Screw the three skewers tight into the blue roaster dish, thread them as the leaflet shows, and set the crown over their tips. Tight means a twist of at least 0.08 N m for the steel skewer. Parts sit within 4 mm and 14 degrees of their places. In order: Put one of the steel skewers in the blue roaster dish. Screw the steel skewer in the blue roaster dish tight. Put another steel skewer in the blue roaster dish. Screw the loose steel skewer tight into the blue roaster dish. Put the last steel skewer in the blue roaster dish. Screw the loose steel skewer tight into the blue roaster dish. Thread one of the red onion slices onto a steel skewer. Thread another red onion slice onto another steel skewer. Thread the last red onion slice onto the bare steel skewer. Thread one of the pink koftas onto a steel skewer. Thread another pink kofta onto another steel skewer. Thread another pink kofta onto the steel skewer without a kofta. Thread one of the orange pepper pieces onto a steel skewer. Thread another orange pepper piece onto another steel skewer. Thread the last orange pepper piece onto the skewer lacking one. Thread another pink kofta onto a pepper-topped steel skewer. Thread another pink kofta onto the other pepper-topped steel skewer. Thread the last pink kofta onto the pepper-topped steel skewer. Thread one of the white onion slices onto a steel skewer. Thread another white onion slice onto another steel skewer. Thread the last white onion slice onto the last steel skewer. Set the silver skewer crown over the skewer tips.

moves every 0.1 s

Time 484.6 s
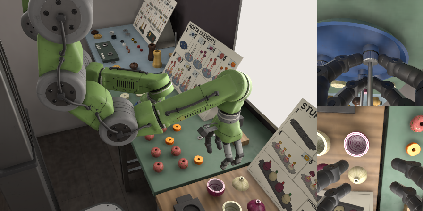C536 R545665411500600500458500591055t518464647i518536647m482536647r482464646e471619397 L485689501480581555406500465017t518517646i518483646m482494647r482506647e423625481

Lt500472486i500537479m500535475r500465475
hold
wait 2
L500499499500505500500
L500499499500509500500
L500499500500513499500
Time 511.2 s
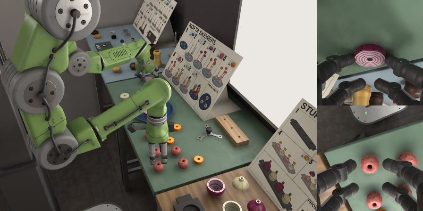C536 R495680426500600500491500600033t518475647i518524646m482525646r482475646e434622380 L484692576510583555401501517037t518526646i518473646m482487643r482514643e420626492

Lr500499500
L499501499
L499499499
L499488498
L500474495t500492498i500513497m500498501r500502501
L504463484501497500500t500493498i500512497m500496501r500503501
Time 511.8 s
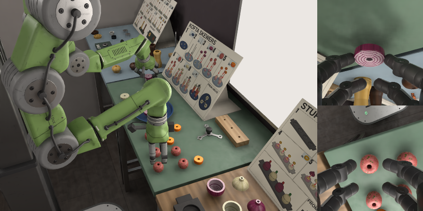C536 R495680426499600500491500600033t518475647i518524646m482525646r482475646e434622380 L484685574510583555401501516037t518525647i518472647m482487643r482514643e419625491

L507460471500493500500t500492498i500514497m500498501r500502501
L511460460500490500500t500491497i500515496m500501500r500499500
L513461454500488501500r500498499
L514462451500487501500t500490497
L514463450500487500500e513488498
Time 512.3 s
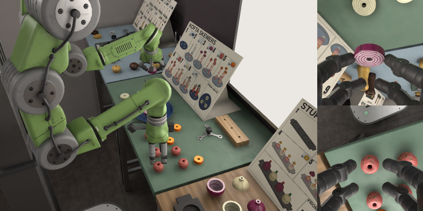C536 R495680426500600500491500600033t518475647i518524646m482525646r482475646e434622380 L490664552499582557400501498036t518525646i518472647m482487643r482513643e419623487

L514464449500486500500
L514466448500486501500
L515470446499486501500
L515477444499487501500
L515487446499488500500
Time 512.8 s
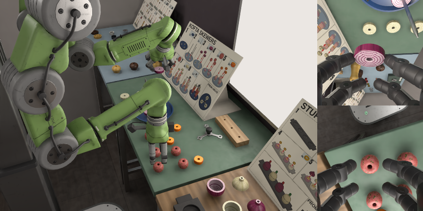C536 R495680426500600500491500600033t518475647i518524646m482525646r482475646e434622380 L497650525486582555403500475036t518525646i518472647m482488643r482513643e430616485

L513497452500489500500e522482491
L509505466500492500500e516486493
L504510479
L501507491499499500500
Lt500494498i500511497m500496501r500504501
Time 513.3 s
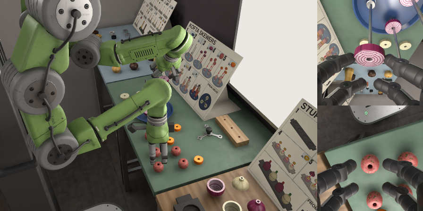C536 R496680426499600500491500600033t518475647i518524646m482525646r482475646e434622380 L501652512480582554406500466036t518525646i518472647m482488643r482513643e437611482

L499500500t500496499i500508498m500493502r500507502
hold
R499501500 L499500500i500507498
R500510500 L498504500499500500500r500502501
R501519500 L498508501
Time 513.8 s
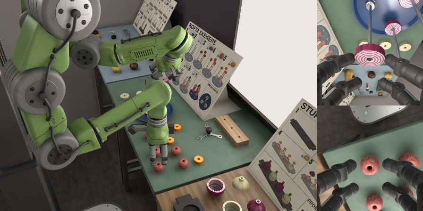C536 R496683426499600500491500600033t518475647i518524646m482525646r482475646e434623381 L500654512480583553406499466038t518526647i518472647m482481645r482520645e437612482

R501523500500499499500 L498512501499499499500
R500521499 L498515500
R499517500 L499522500500500500500
R499513500 L499530500
R499508499 L499535499i500508499r500499500
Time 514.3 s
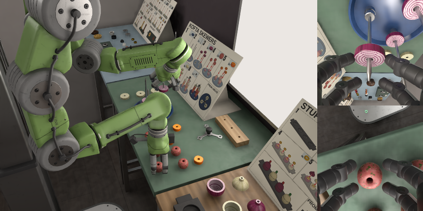C536 R496692426500600500490500600033t518475647i518524646m482525646r482475646e434624381 L500666512480583552406499465038t518526647i518472647m482481645r482520645e436617482

L499535499t500493498i500510498m500502499r500498499
L499535499t500492498i500511498m500503499r500496499
L498534500i500512497m500505499r500495499
L498529500t500491498i500514497m500505499r500495499
L499520500t500490497i500515496m500505499r500495499
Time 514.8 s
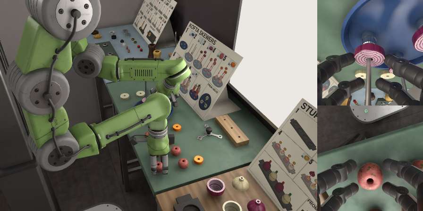C536 R496692426500600500490500600033t518475647i518524646m482525646r482475646e434624381 L500682512479582553406499465037t518525647i518473647m482485644r482516644e437621482

L499510499m500503499r500497499
hold
Lt500493498i500511497m500497501r500504501
Lt500496499i500507498m500493502r500507502
hold
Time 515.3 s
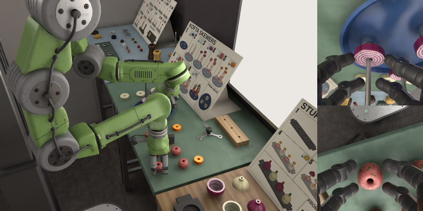C536 R496692426500600500490500600033t518475647i518524646m482525646r482475646e434624381 L500684512480583552406500465037t518525646i518472647m482485644r482516644e436622482

hold
Rt500506500i500495500m500495500r500505500
Rt500511500i500490500m500490500r500510500
Rt500511500i500489500m500489500r500511500
Rt500503499i500496499m500496499r500504499
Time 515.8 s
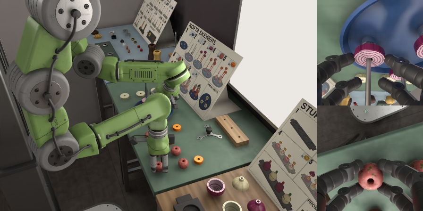C536 R496692426500600500490500600015t518485647i518516647m482516646r482484646e434624381 L500684512480583552406500465037t518525647i518472647m482481645r482520645e436622482

Rt500506498i500491497m500491497r500509497
Rt500509496i500487495m500487495r500513495
hold
Rt500506498i500491497m500491497r500509497
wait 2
Rt500503499i500494498m500494498r500506498 L499500500t500498499i500504499
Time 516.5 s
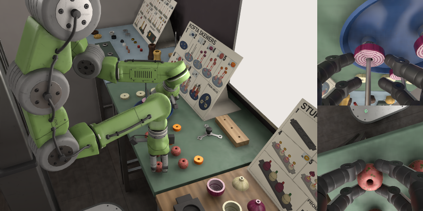C536 R496692426500600500490500600009t518487646i518513645m482513645r482486645e434624381 L500684512480583552406500465037t518525647i518472647m482481645r482520645e436622482

Lt500501500i500501500
Rm500495498 Li500499500m500499500r500501500
Rr500507498 L499500500t500501500i500498500m500498500r500502500
Lt500502500i500497500m500497500r500503500
Lt500503500i500497500m500496500r500504500
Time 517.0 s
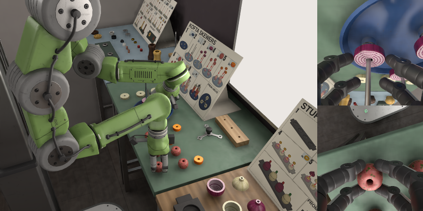C536 R496692426500600500490500600010t519487646i518513645m482513645r482486646e434624381 L500685512480583552406499465042t518528647i518470647m482479645r482522645e436622482

Lt500508500i500492500m500488501r500512501
Rr500507497 Lm500487501r500513501
Li500496500m500488501
hold
Lt500501500r500503500
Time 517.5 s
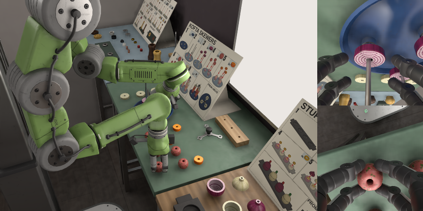C536 R496692426500600500490500600010t519487646i518513645m482513645r482486645e434624381 L500685512480583552406500465056t518535647i518463647m482465646r482534646e436622482

hold
L499492500
L499478500
R499492501 L499462500
R499479502 L499450500
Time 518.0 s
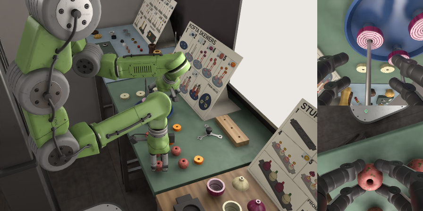C536 R496690426500600500491500600010t519487646i518513645m482513645r482486645e434624381 L500674512481583552406500466056t518536647i518463647m482464646r482536646e435621482

R497469512 L499445503
R495466526 L499445509499499500500
R494467541t499505498i501492497m501492498r501509497 L499460525495499498500e502484508
R493470551t499506497i501490496m501491497r501510496 L497484546489500496500
R492472557t499507497i501490496m501490496r501511496 L488502559485500495500
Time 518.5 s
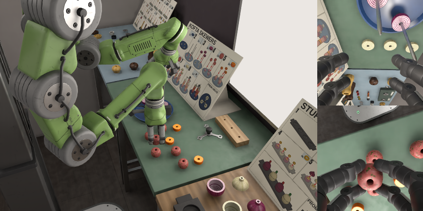C536 R494674444501600500490500600010t519487645i518513645m482513646r482487645e444624384 L499655525485589542406500466056t518536647i518463647m482464646r482536646e435615486

R492473559i501490496m501490496r501510496 L476510559483500494500
R491473559i501490496m501490496r501510496 L464512553483500494500
R490472557i501490496m501490496r501510496 L455512546484500494500
R490472556 L450512541485500494500
R491472556 L450512539485500494500
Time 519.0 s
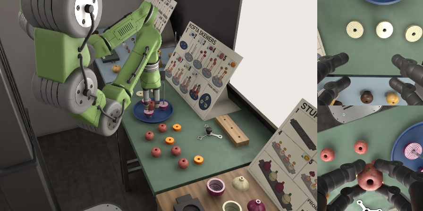C536 R489660475501600499491501600009t518487645i518513645m482513645r482487645e457621406 L479662550495599513406500466056t518536647i518463647m482464646r482536646e425618494

R492473554e514477547 L457510534487500495500
R493475551501501501500e511474543 L467508527490499496500
R495483541e508479534 L479505516494499498500
R496495527e504491523 L490502505
R498503513e502499511
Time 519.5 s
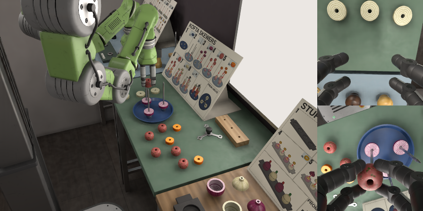C536 R486652497500600499492501600009t518487645i518513645m482513645r482487645e463611426 L467666560501600499406500465056t518536647i518463647m482464646r482536646e422618499

R499503503e500502504 L500498497
L500498498501500500500
hold
hold
hold
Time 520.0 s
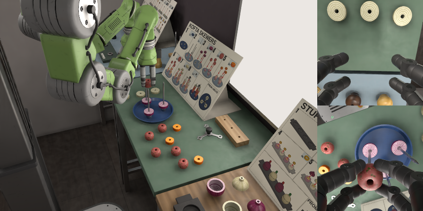C536 R486652497500600500491500600009t518487645i518513645m482513645r482487645e463611427 L467666560500600500406500465056t518536647i518463647m482464646r482536646e422618499

hold
R500499498
hold
hold
hold
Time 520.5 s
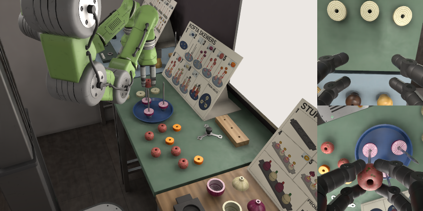C536 R486652497500600500491500600009t518487645i518513645m482513645r482487645e463611427 L467666560500600500406500465056t518536647i518463647m482464646r482536646e422618499

hold
R499505498500499500500
R499510498
R499512498
R500512499501500499500t499506498i501490496m501490496r501510496
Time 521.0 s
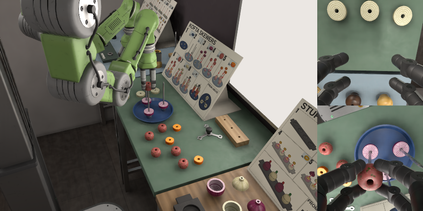C536 R486657497500600500491500600009t518487645i518513645m482513645r482487645e463613426 L467666560500600500406500465056t518536647i518463647m482464646r482536646e422618499

R499519498i501490496m501490496r501511496
R499525498i501490496m501490496r501511496
R500530499i501490496m501490496r501510495
R500532499i501490496m501490496r501510495
R500533498i501490496m501490496r501510495
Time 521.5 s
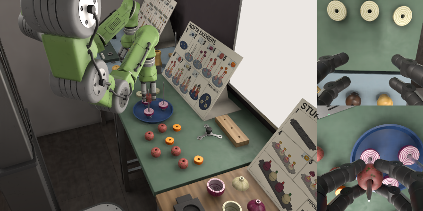C536 R486671497500600500491500600010t518487646i518513645m482513645r482487645e462618425 L467666560500600500406500465056t518536647i518463647m482464646r482536646e422618499

R500532498i501490496m501490496r501510496
R499526499
R499518499
R499509498i501490496m501490496r501510496
Rt500505498i501492497m501492497r501508497
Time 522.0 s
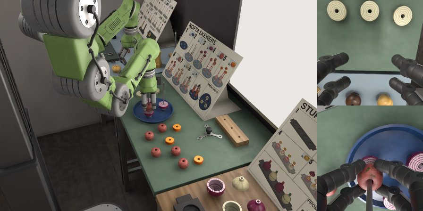C536 R486682497500600500491500600010t518487646i518513645m482513645r482487645e462620424 L467666560500600500406500465056t518536647i518463647m482464646r482536646e422618499

Rt500503499i501494498m501494498r501506498
Ri501494498m501494498r501506498
Ri501494498m501494498r501507498
Ri501494498m501494498r501507498
Ri501494498m501494498r501507498
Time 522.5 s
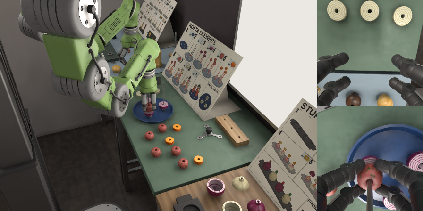C536 R486682497500600500491500600010t519487646i518513645m482513645r482486646e462620423 L467666560500600500406500465056t518536647i518463647m482464646r482536646e422618499

Ri501494498m501494498r501507497
Ri501494498m501494498r501507497
Ri501494498m501494498r501507497
Ri502494498m502494498r502507498
Ri502494498m502494498r502507498
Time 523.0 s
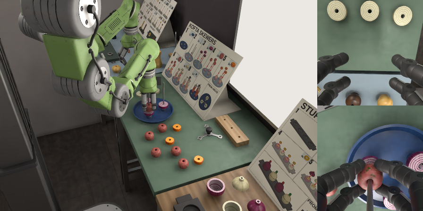C536 R486682497500600500491500600010t519487646i518513646m482513646r482486646e462620423 L467666560500600500406500465056t518536647i518463647m482464646r482536646e422618499

Rt500502499i501497499m501497499r501503499 Lt500495500i500506499m500505500r500495500
Rt500501500i500499500m500499500r500500499 Lt500489500i500511499m500511500r500489500
R499500498t500499500i500501500m500501500r500499500 Lt500497500i500505500m500504500r500496500
Rt500498500i500502500m500502500r500499500 Lt500494498i500510498m500510498r500490498
Rt500497500i500503500m500503500r500498500 Lt500497500i500502500m500502500r500498500
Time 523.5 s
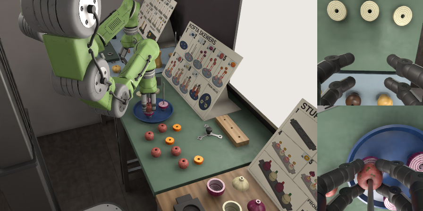C536 R486682497500600500491500600013t519485646i518514646m482514646r482485646e461620423 L467666560500600500406500465042t518529646i518471646m482472646r482528646e422618499

R500499499t500497500i500503500m500503500r500497500 Lt500498500m500502500
Rt500491500i500510500m500510500r500490500 Lt500496500i500505500m500505500r500495500
Rt500486500i500515500m500515500r500485500 Lt500501501i500499501m500499501r500501501
Rt500483501i500518501m500518501r500482501 Lt500497499i500504499m500505499r500495499
Lt500500501i500499501m500499501r500501501
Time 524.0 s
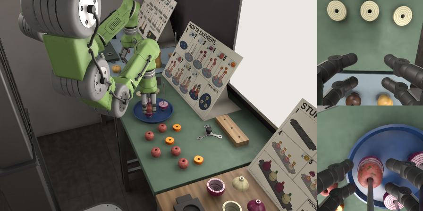C536 R486682497500600500491500600046t519468647i518531647m482531646r482469646e462620423 L467666560500600500406500465033t518525646i518476646m482476646r482524646e422618499

hold
Ri500503500
Rr500499500
hold
R499492499
R499478499
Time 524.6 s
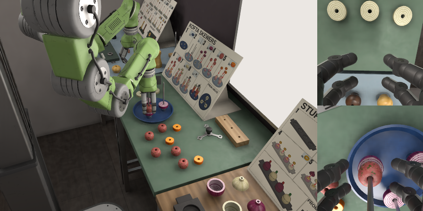C536 R486680497500600500491500600055t519465647i518536647m482536647r482464647e461620423 L467666560500600500406500465034t518525647i518475647m482475647r482525647e422618499

R500463499 L501494493500502500500
R500451499 L502485484500504500500e497493493
R503447494 L505476471500507500500e495489487
R508450486 L508469460500510500500
R517466473 L509469450500511500500
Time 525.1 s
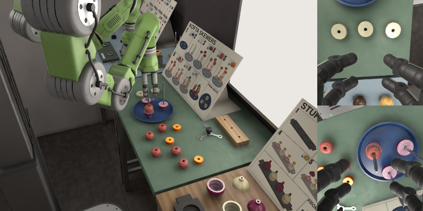C536 R488656494501600501490499600055t519465647i518536647m482536647r482464647e462615423 L470655547501600501403501476034t518525647i518475647m482475647r482525647e419615494

R527486459 L511473445500512500500e486481478
R534502450 L512481442499512501500e484481480
R536507447 L512488440499512501500
R537508446 L512494439499512500500e484492487
R536508446498500500500 L512498439499512500500e485493491
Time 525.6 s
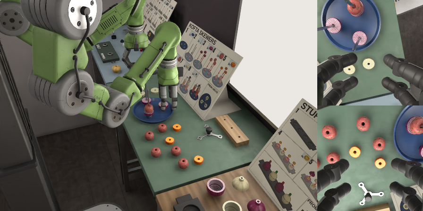C536 R506657468500600501490499600055t519465647i518536647m482536647r482464647e462616409 L476648517500600501400500498034t518525647i518475647m482475647r482525647e411608484

R536508447 L512501438499512500500e489499496
R536508447 L512503438499512500500e494504499
R536508447 L512509440498512500500e498507501
R535508447e501498489 L511518442498513500500
R536508446 L510529447499513500500
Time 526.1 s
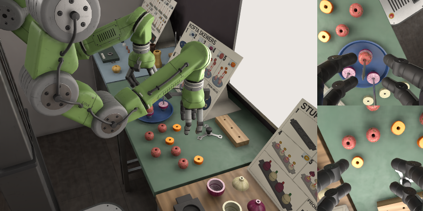C536 R525661441499600501490499600055t519465647i518536647m482536647r482464647e462617401 L482653486499600501402499520034t518525647i518475647m482475647r482525647e408610483

R536508446 L509538453499513499500
R536508447 L508545460499512499500
R534507448 L506548465498512499500
R530506454 L505544472498510499500
R523505465 L503534479499507499500
